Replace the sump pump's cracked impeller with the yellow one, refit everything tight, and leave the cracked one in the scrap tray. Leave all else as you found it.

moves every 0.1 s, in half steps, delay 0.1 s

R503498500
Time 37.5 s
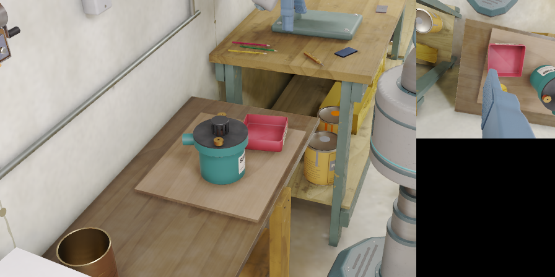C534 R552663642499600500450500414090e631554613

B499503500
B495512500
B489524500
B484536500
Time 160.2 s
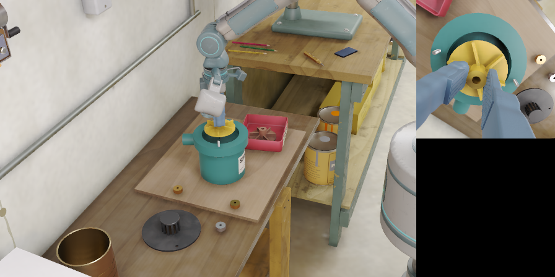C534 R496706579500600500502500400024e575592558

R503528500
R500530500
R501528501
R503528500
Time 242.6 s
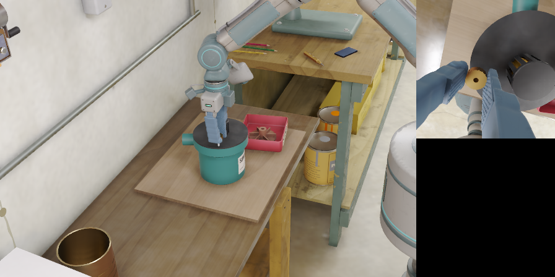C534 R496709567500600500538500592025e575591553

R503510500
hold
hold
hold
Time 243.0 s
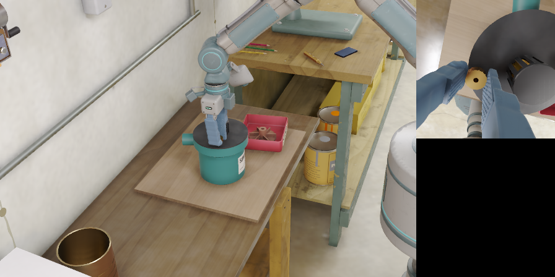C534 R496710568500600500538500592025e574592553

hold
R504502498
R504506498
R504508498
R503506497500504500500
R507504495500528500500
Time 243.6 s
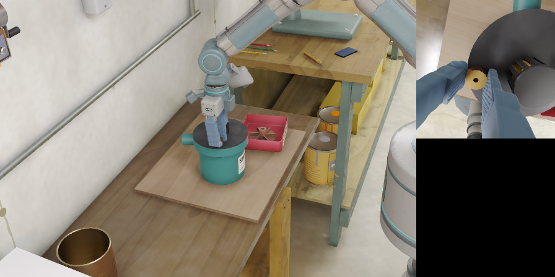C534 R496711568500600501538500592025e574593553

R510506492500558500500
R509506490500590500500
R509506487500612500500
R509506484500622500500
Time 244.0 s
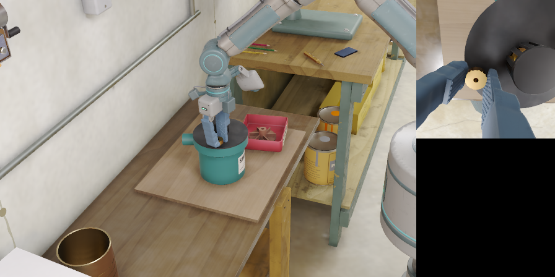C534 R497711567500600501570500572025e574592552

R505506483500622500500
R502506483500622500500
R499506483500624500500
R495506485500624500500
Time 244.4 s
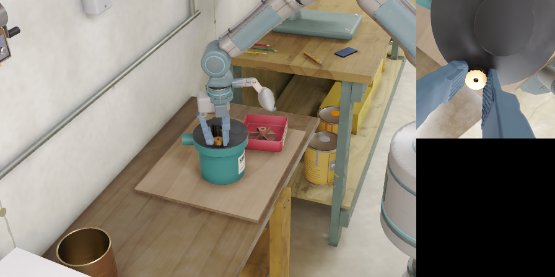C534 R498711564500600500600500492025e574592551

R492506485500624500500
R489506488501622501500
R487506491501622501500
R487506494501624501500
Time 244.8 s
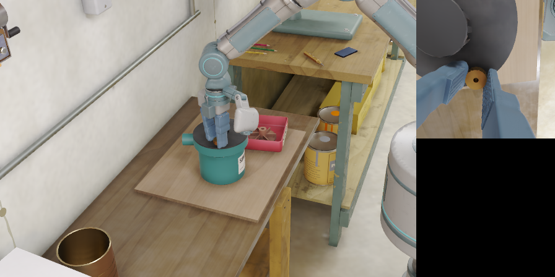C534 R496712562500600500557500418025e573593550

R486506498501624501500
R486506501501624501500
R488506505501624501500
R489506506503622500500
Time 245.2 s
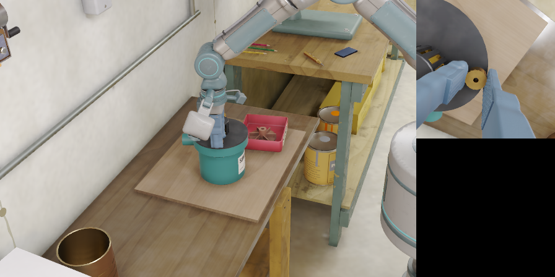C534 R494712562500600499472499404025e572594551

R491506510503622500500
R495506512503624500500
R496506513504624498500
R501506514504624498500
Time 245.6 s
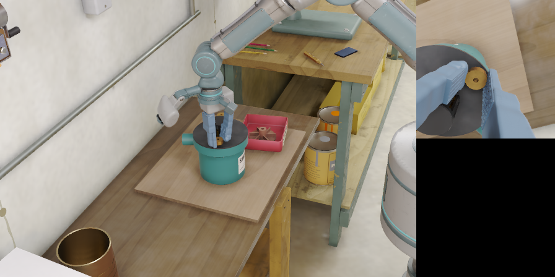C534 R492712564499600499408499460025e571595552

R504506514504624498500
R508506512503624497500
R510506509501624499500
R513506509501624499500
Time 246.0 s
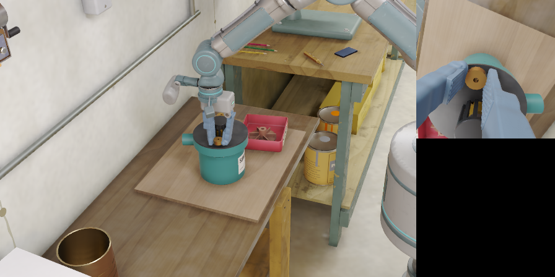C534 R492712566499600499411499546025e571595553

R514506505500620497500
R514506502500604497500
R513506501500582497500
R510506498500548497500
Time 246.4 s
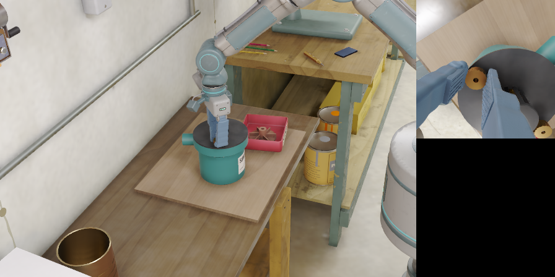C534 R494712568498600500473500596025e572594553

hold
R504506498500504497500
hold
hold
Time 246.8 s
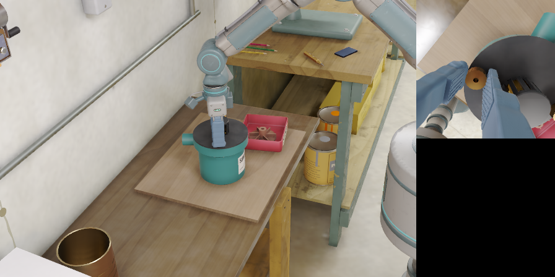C534 R495712568499600500495500600025e573593553

R501504501500500497510
R500502503500500497506
hold
R500502503500496500500
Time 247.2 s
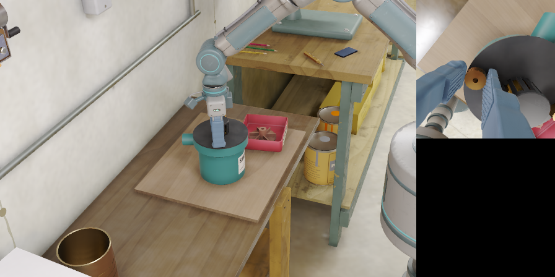C534 R494712568500600500495500600031e572594553

R500496500500472500500
R497494500500442500500
R493496496500412500500
R490498493499392501500
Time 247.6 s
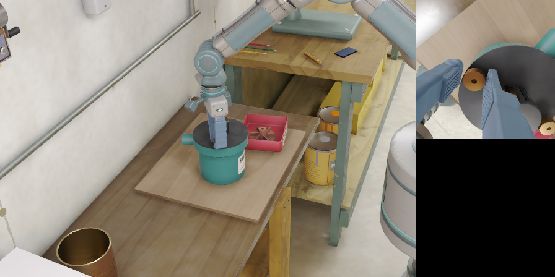C534 R493712568500600500458500591031e571595553

R490498491497382500500
R492496490499380501500
R495496488499380501500
R501496484499380501500
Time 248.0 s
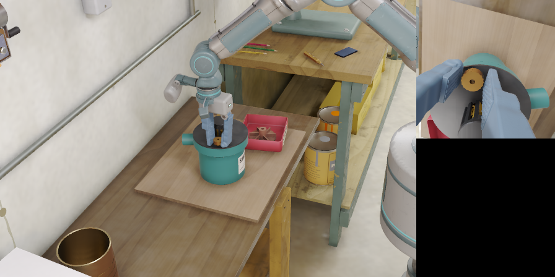C534 R491712566500600500408500538031e570596553

R503498484500382500500
R506498487500382500500
R509498487497380500500
R511496488497380500500
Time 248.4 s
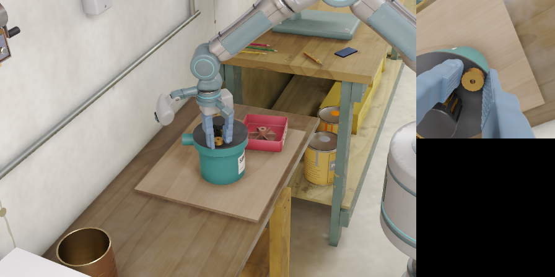C534 R491712563500600500416500446031e571595551

R514496491497382500500
R517496493500382500500
R520498496500382500500
R518498498499380499500
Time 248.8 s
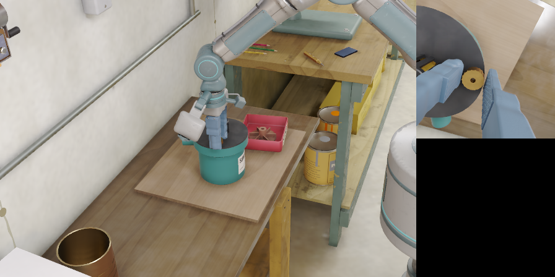C534 R494712561500600501486501401031e572593550

R519498503499380499500
R516496506497380500500
R516496509497382500500
R515498511499382499500
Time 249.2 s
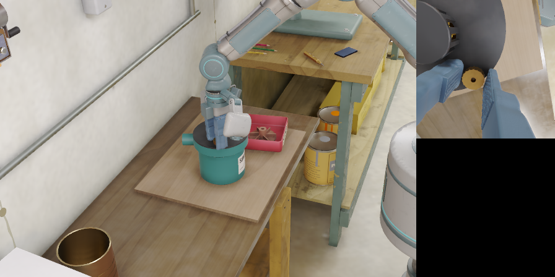C534 R497712562499600500566500425031e574592550

R512498514500382500500
R509498514500384500500
R505498512500400500500
R501498511500422500469
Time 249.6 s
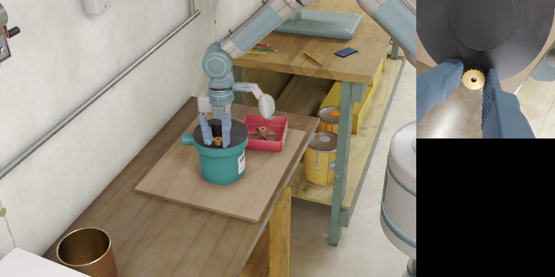C534 R498712564500600500600500496031e575591552

R499498507500456500500
R500496503500484500500
hold
R500496500501504501500
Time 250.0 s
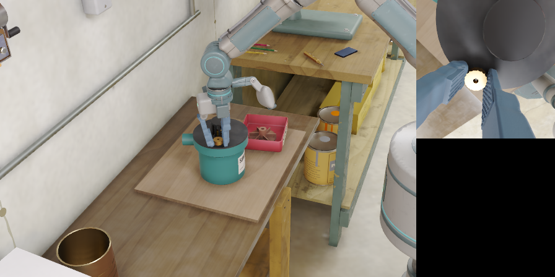C534 R498712565501600500599500516025e574592552

R501496499501528501500
R501498496501558501500
R500498492501590501500
R498498490501608501500
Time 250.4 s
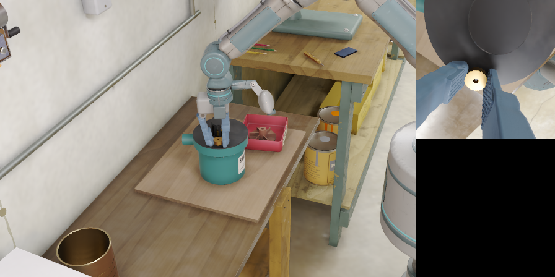C534 R498712564501600500599499488025e574592552

R495498490501616501500
R494498492501618501500
R493498493501620501500
R491498495501620501500
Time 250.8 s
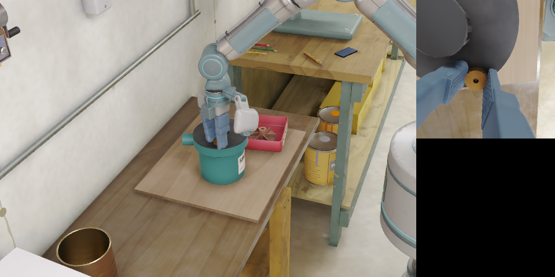C534 R496712562501600499548499412025e573593551

R491498498501620501500
R492498500503618500500
R492498503503618500500
R493498505503620500500
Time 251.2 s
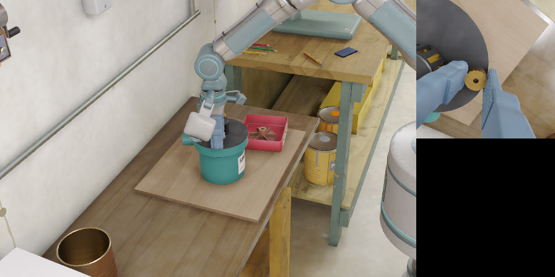C534 R494712562500600499475499403025e572594551

R495498506504620498500
R496498507504620498500
R499498510504618498500
R502498510504618498500
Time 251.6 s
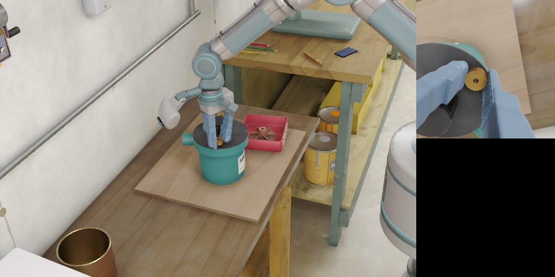C534 R492713564499600499410499456025e571595551

R503498511503620497500
R505498510503620497500
R508498510503620497500
R510498507501620496500
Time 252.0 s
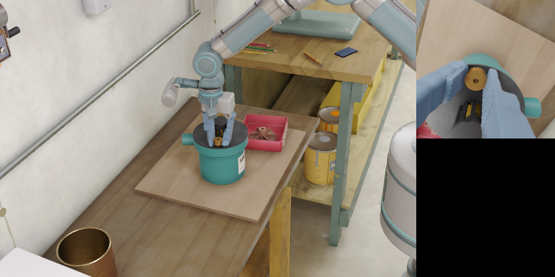C534 R492713567499600500413499549025e571595553

R512498505500620497500
R511498502500616497500
R510498501500600497500
R508498500500578497500
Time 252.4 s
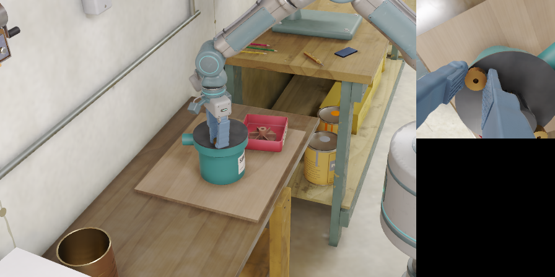C534 R494713568499600500468499595025e572594553

R504498498499544499500
R503498497499516499500
hold
hold
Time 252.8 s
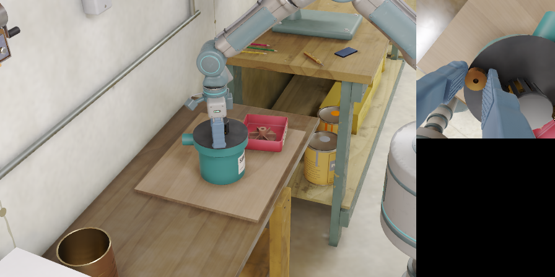C534 R495713568500600500495500600025e572594553

R500498500500500500510
R500496503500500500506
hold
R501498501499494499500
R500498500499470499500
